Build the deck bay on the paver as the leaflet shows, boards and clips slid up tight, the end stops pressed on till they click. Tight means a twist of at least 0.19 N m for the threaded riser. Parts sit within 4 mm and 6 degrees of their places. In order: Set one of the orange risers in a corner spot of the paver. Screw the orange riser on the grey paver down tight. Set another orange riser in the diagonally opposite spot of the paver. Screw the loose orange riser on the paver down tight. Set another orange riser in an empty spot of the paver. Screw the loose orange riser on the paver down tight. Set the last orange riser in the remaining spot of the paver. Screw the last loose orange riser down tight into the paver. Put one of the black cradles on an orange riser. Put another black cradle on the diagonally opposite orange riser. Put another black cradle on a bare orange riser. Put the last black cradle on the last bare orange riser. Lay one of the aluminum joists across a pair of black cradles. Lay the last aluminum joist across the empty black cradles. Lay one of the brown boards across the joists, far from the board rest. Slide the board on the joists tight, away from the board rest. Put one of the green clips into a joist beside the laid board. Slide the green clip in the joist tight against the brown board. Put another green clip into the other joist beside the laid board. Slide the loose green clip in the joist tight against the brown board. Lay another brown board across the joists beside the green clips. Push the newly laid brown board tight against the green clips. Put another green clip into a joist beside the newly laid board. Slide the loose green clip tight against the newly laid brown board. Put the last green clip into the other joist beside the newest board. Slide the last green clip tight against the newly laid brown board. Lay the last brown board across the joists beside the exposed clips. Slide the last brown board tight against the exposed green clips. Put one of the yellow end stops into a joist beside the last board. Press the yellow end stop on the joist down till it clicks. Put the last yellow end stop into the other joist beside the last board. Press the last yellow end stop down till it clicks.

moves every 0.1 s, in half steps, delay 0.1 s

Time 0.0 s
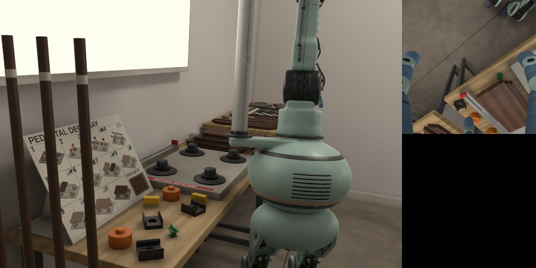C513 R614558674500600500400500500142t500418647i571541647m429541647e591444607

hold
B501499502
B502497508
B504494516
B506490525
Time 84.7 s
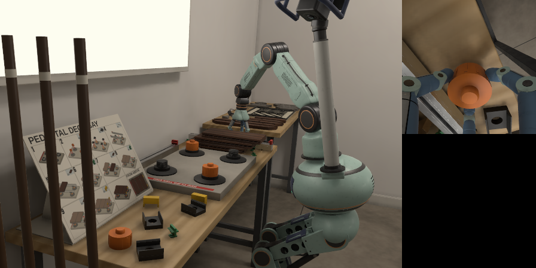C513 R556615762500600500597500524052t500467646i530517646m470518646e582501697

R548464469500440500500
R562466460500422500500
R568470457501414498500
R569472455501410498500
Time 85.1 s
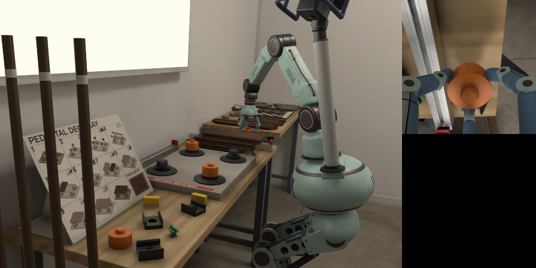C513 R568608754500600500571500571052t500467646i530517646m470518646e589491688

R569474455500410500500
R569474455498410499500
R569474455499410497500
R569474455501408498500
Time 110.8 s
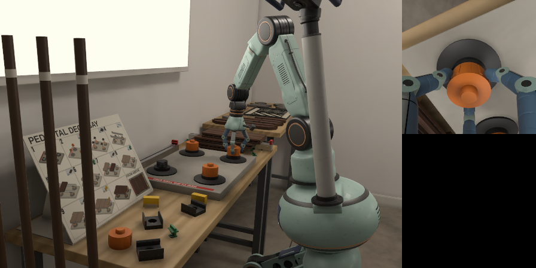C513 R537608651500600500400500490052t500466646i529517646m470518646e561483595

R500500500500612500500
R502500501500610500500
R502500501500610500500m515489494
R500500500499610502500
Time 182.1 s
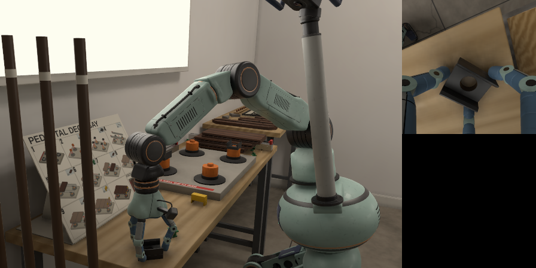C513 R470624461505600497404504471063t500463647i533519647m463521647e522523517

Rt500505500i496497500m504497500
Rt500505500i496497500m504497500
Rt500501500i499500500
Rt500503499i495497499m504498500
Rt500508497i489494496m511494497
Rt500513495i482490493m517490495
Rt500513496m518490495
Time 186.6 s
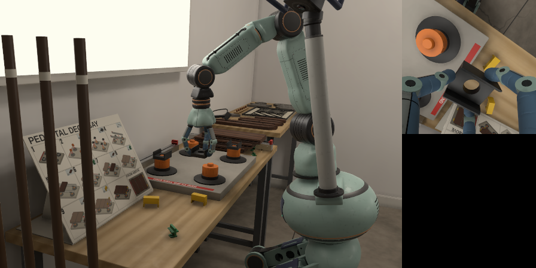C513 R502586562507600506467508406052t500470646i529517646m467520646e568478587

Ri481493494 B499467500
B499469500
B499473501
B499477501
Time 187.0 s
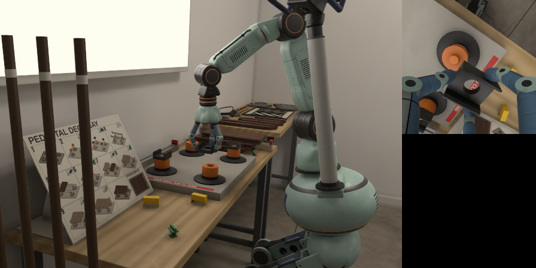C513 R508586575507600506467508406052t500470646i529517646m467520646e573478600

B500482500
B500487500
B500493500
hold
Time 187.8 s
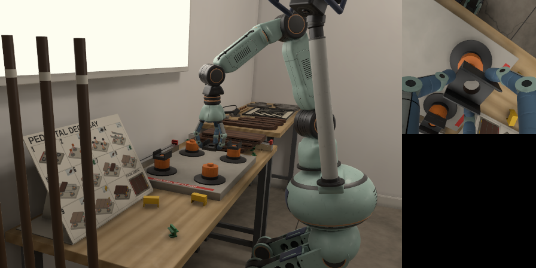C513 R510586582507600506467508406052t500470646i529517646m467520646e575478606

R499520502t500509497i481492493m518494495
R500542504499500502500
R500548504
R500540504499498502500
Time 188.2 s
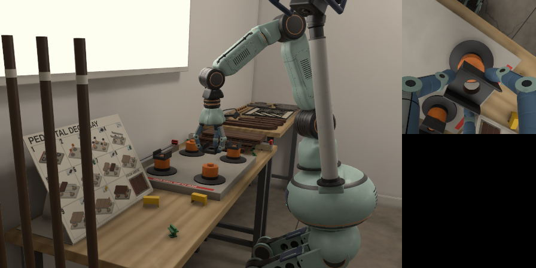C513 R510592582506600505467507406052t500470646i529517646m467520646e572479605

R499532502
R499526502501500503500
R499522502
R501522503499500502500
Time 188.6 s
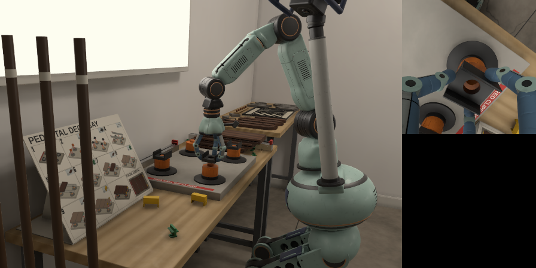C513 R510599583505600506468507406052t500470646i529517646m467520646e569481604

R502522501
R500518500
R500512500t500508498
hold
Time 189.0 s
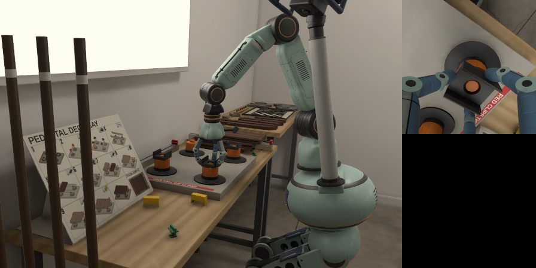C513 R510603583504600505468506406052t500470646i529517646m467520646e567481604

Ri481493494
hold
Rt500506498i486495495m514495496
Rt500502499i495498499m505498499
Rt500499500i501500500m499500500
Rt500497500i502501500m497501500
Rt500495500i504502500m496502500
Rt500484500i510506500m490506500
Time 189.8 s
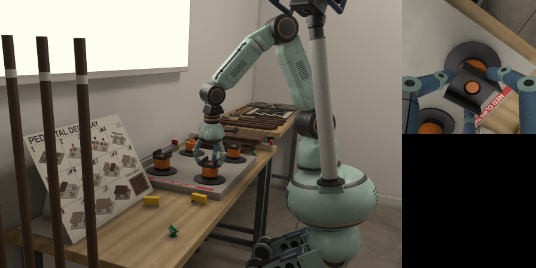C513 R510603583504600505468506406058t500467646i532518646m464521646e567481604

R500500500t500487500i509505500m491505500
Ri506504500m497501500
Ri502501500m502498500
hold
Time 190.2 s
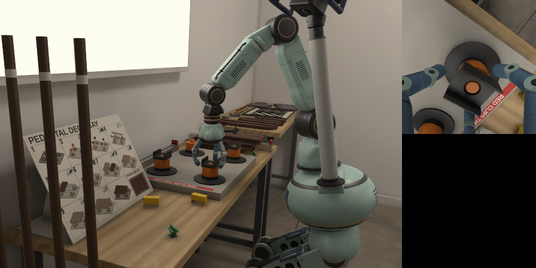C513 R510603583504600505468506406077t500454646i540523646m459524646e567481604

hold
hold
R498478499
R498456499
R503452506500502500500
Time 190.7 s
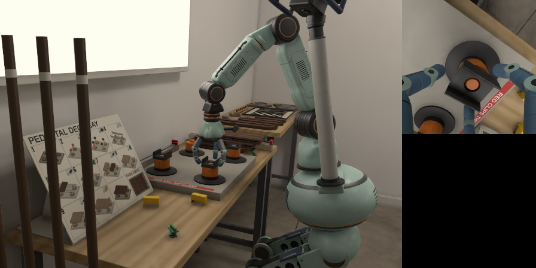C513 R510599583504600505468506406076t500454646i540523646m460523646e570480604

R509458518500506500500
R515466535500512500500
R524476553502518501500
R533484574501526503500
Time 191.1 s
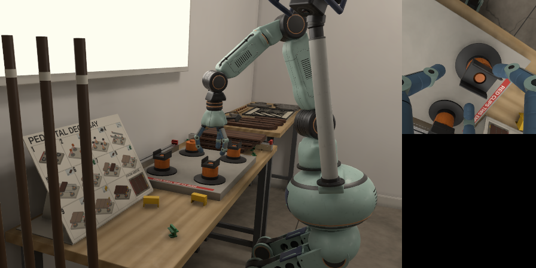C513 R513591590504600505460506409076t500454646i540523646m460523646e578477608

R542490592501532503500
R548494607502534501500
R550496610502536501500
R551496608502538501500
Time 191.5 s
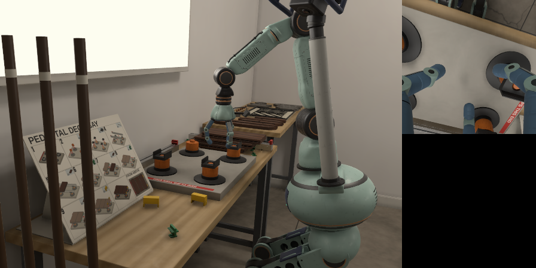C513 R523589613503600504437505422076t500454646i540523646m460523646e591474611

R551498608502536501500
R550498610502536501500
R551498613504538502500
R552498616504538502500
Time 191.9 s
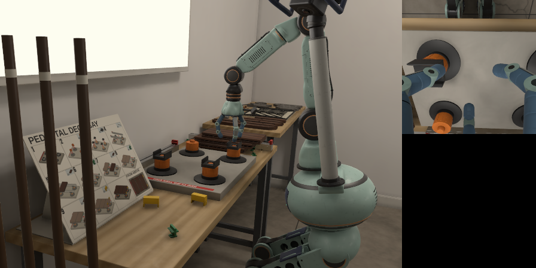C513 R534589637502600502418503443076t500454646i540523646m460523646e597473608

R552498616502538501500
R549498612502536501500
R551498613503536499500
R552498616503538499500
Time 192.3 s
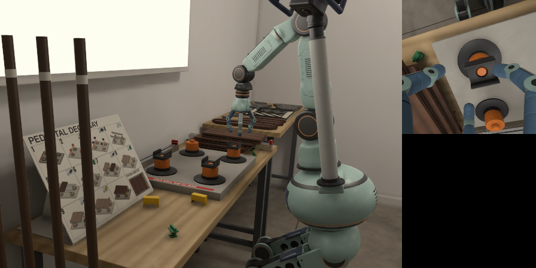C513 R546588661502600502405502467076t500454646i540523646m460523646e592473609

R552498616502538501500
R550498615502538501500
R551498613503536499500
R553498614503536499500
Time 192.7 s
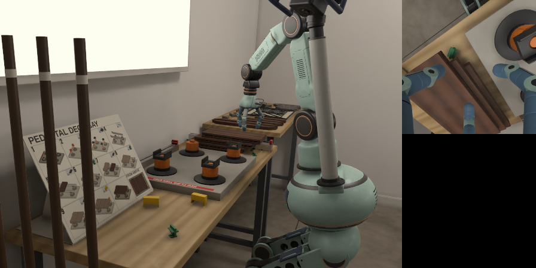C513 R557587686501600501400501496076t500454646i540523646m460523646e586476619

R549498612502536501500
R550498615500538500500
R550498615500538500500
R551500613502538501500
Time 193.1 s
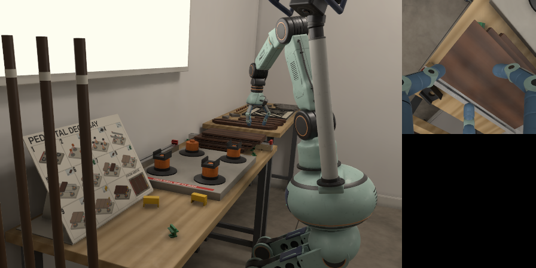C513 R568587711501600500403501524076t500454646i540523646m460523646e583481636

R551500613502536501500
R553504614500536500500
R549512609500536500500
R546534601503534499500
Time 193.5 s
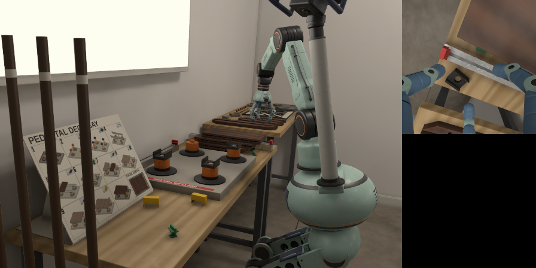C513 R579588735500600499413500550076t500454646i540523646m460523646e586490656

R541558589503530499500
R529584565500522500500
R517596541500514500500
R508582520
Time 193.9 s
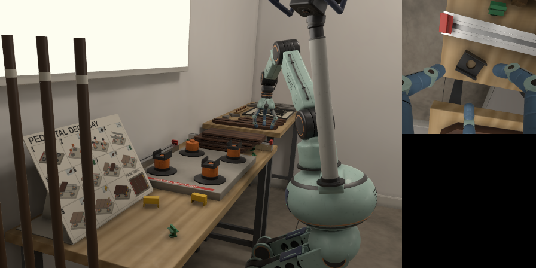C513 R586604750500600499423501564076t500454646i540523646m460523646e588503672

R502558505
R498532499
R498510499502500501500
hold
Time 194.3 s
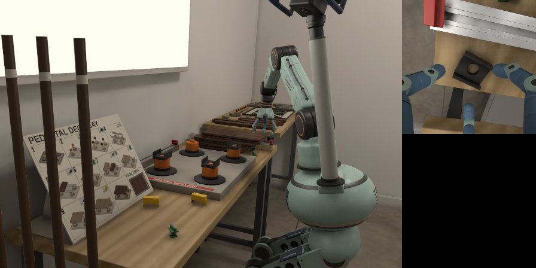C513 R586612751500600500424500565076t500454646i540523646m460523646e588507675

hold
R495516502500498500500
R487532502
R490540502500498500500
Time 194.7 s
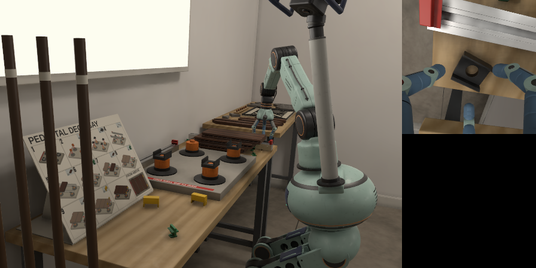C513 R585616751500600500423500564076t500454646i540523646m460523646e587508676

R496538500
R500538500
R500532500
R500518500
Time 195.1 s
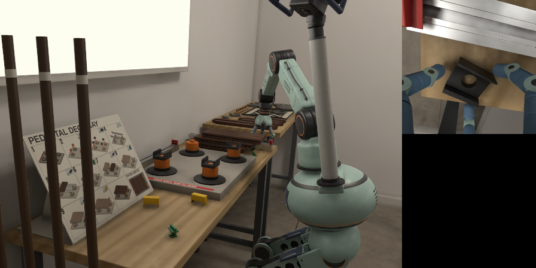C513 R584624751500600500423500563076t500454646i540523646m460523646e587512679

R500506500
hold
hold
Rt500505500i496498500m504497500
hold
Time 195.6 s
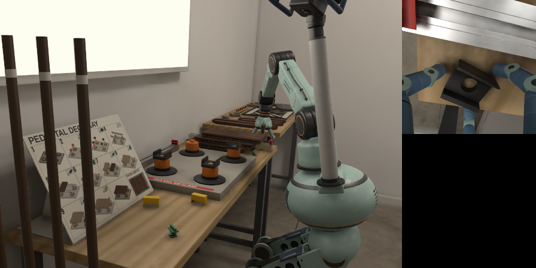C513 R584624751500600500423500563075t500455646i540523646m461523646e586512679

Ri496498500m504498500
Rt500504500i496498500m504498500
Rt500504500i496498500m504498500
Rt500504500i496498500m504498500
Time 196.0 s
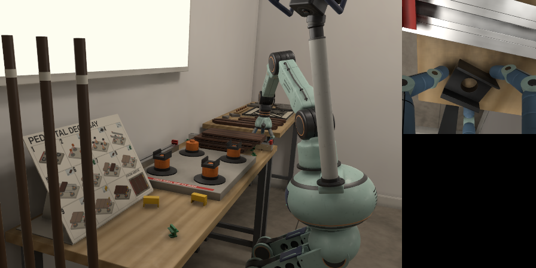C513 R584624751500600500423500563064t500461646i535520646m465520646e586512679

Rt500504500i496498500m504498500
Rt500504500i496498500m504498500
Rt500504500i501500500m500500501
Ri494497499m506497499
Rt500508498i487493496m513493496
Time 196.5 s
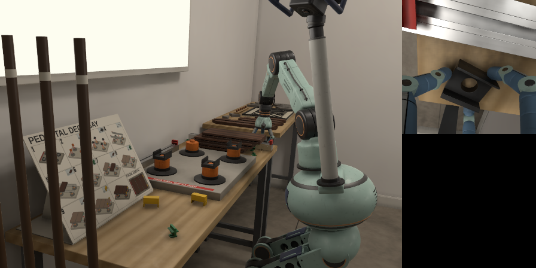C513 R584624751500600500423500563058t500465646i533519647m467519647e587512679

Rt500511497i481490494m519489493
Ri483491494
Rm517492494
Rt500510497
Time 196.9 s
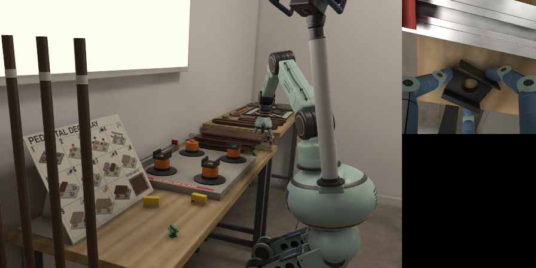C513 R584624751500600500423500563054t500466646i531517646m469517646e586512679

hold
Ri483493495
R500494500
R500472500
R496444498500498500500
R489416490500494500500
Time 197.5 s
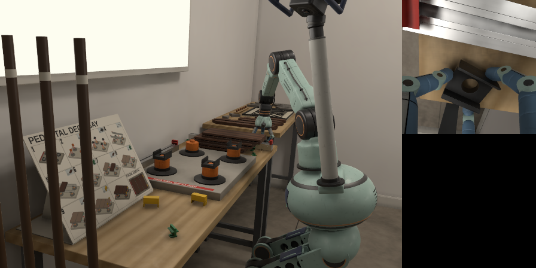C513 R584620751500600500423500563054t500466646i531517646m469517646e587509677

R477398479500486500500m517494495
R455404461500474500500
R433422442500462500500
R417448431500454500500
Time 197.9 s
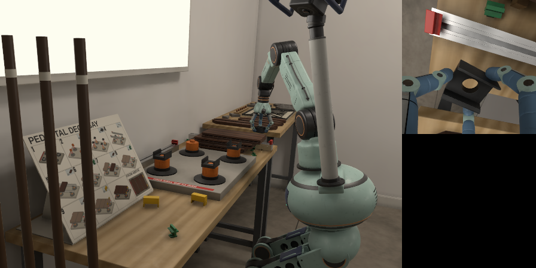C513 R577600744500600501414499551054t500467646i531517646m469517646e584497664

R410474426500450500500
R408488422500446500500
R405492418500444500500
R407492419500446500500
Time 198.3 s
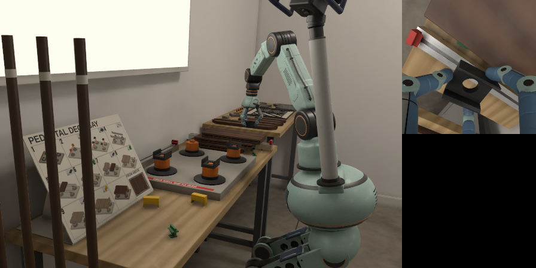C513 R557594728500600501401499514054t500467646i531517646m469517646e577490651

R406492421500446500500
R406494421500448500500i482494495m518494495
R405494418498446499500
R405492418499446502500
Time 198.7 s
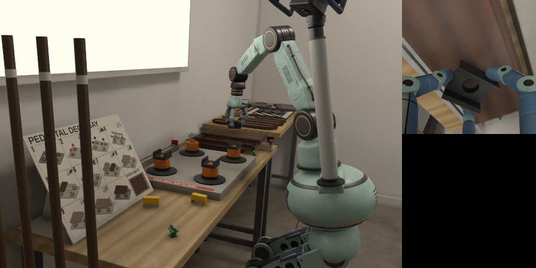C513 R536593710500600502404500473054t500467646i531518646m469518646e572487640

R408492422499448502500
R408492422500446500500
R404492420500446500500
R406494421500446500500
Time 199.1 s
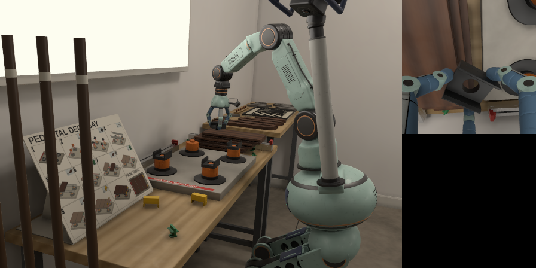C513 R516591692500600502423501436054t500467646i531518646m469518646e567486634

R410496423499448502500
R423500432499456502500
R438502447499464502500
R453508460500472500500
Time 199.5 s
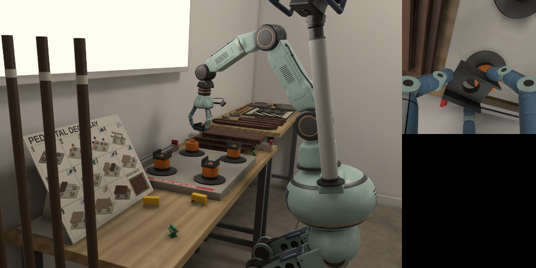C513 R497590676499600502451501413054t500467646i531518646m469518646e561488630

R462514469500478500500
R478522482499488502500
R490528493499496502500
R498520499
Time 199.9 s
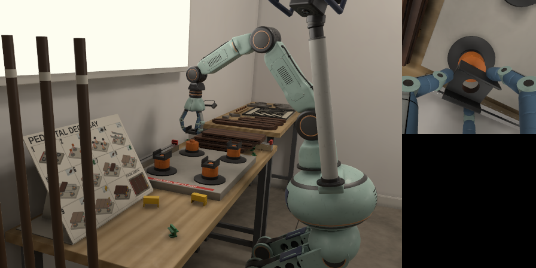C513 R491594670499600502463501407054t500467646i531518646m469518646e557491630

Ri481494494m519493494
R500500500
hold
R500502500
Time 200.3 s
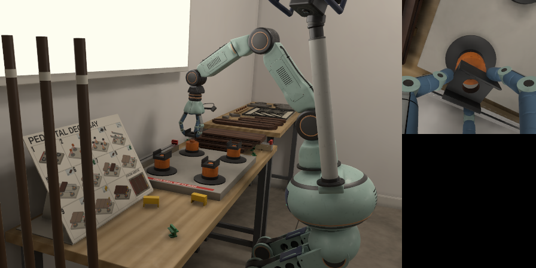C513 R490596670499600501463501407054t500467646i531518646m469518646e557491630

R502512501502500505500
R504524502503500508500
R504524502503500508500
R502522501
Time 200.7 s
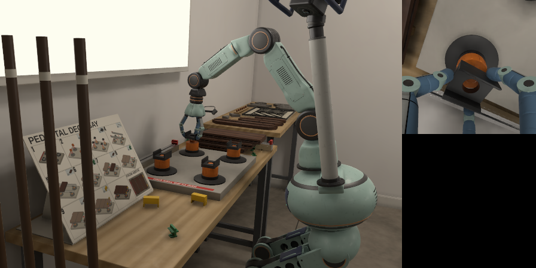C513 R491600671494600503463500407054t500467646i531518646m469518646e557491630

R500520500
R501520498
R500512500
Rt500508498i482494495m519494494
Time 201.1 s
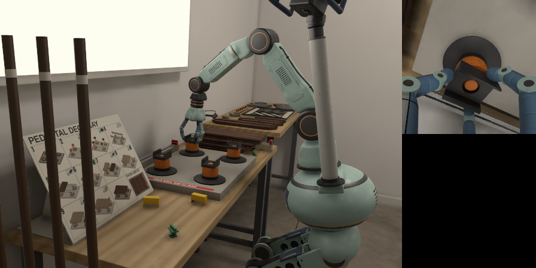C513 R491603670493600503463500407053t500468646i530518646m469518647e556492631

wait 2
Rt500504499i491497498m510497498
Rt500500499i499500500m501500500
Rt500498500i502501500m498501500
Rt500496500i503502500m497502500
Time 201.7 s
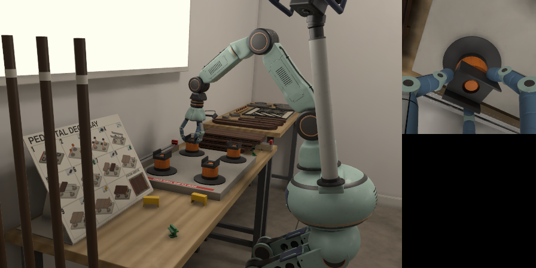C513 R491604671494600503463500407056t500467646i531519646m467519647e556492631

Rt500488500i509505500m492505499
Rt500489501i509505501m492505500
Ri506503501m495503500
Ri502501500
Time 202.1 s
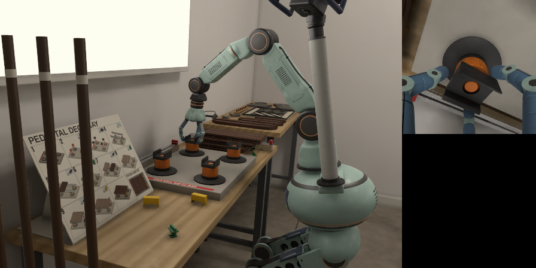C513 R491604670493600503463500407075t500456646i539523647m460523647e556492631

hold
hold
R501472498
R504442497500502500500
R501414494499508502500
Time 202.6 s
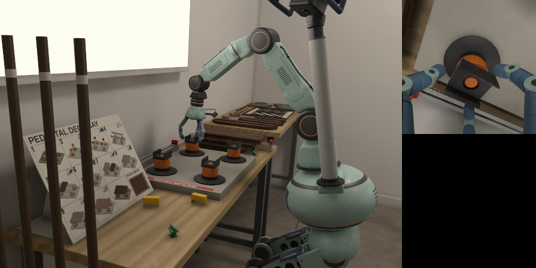C513 R491598670493600503463500407076t500455647i540523646m460523647e559490629

R494400490499514502500
R478412482498530504500t500504499i495497499m506497499
R459442474497546505500t500501500i498499500m502499500
R438484467495564509500t500505499i494496499m506496499
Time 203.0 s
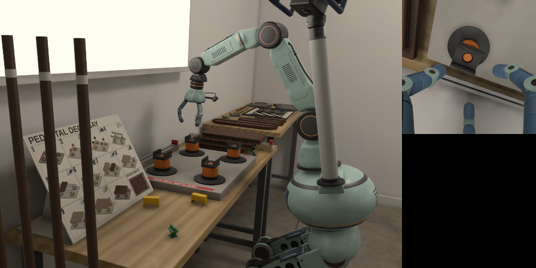C513 R486580666491599504443498418071t500457646i537522646m463522646e563486625

R424518464494578511500t500499500i501500500m499500500
R415540460491586513500
R413550459490588515500t500498501i502501501
R414552461490586515500
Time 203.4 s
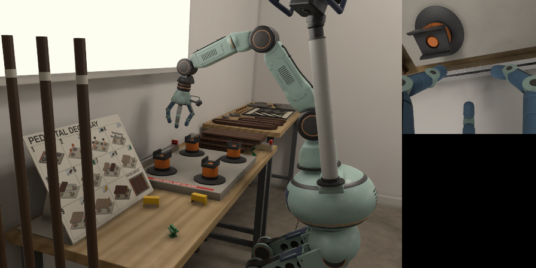C513 R468586658485599506406488467071t500456646i538522646m462521646e553492625

R414554461488584514500
R427550466489572512500
R442544474490558511500
R456538481490544506500
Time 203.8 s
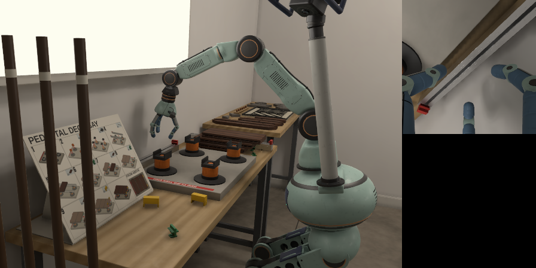C513 R452597651481598508404480521072t500456647i538522647m462522646e542502624

R466536487491530500500
R479536493494518494500
R488534498494508490500
R495520502
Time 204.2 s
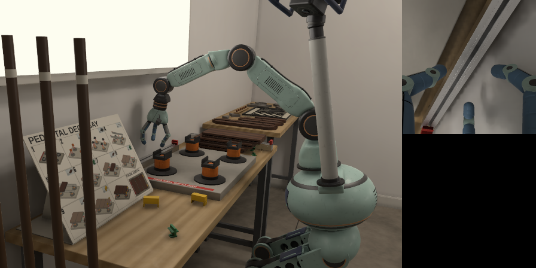C513 R447605649486599506408485537072t500456647i538522647m462522646e534511625

R499508502
hold
hold
R490518502497498489500
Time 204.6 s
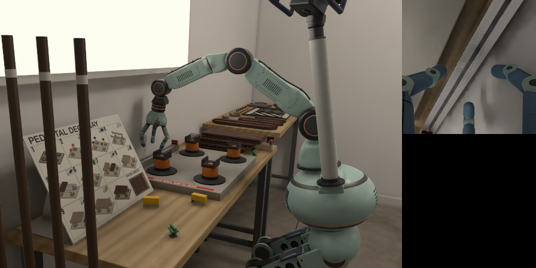C513 R447606649487599505408486537072t500456647i538522647m462522646e534512625

R482538504492498480500
R484550505493500483500
R492550503496500491500
R497546501
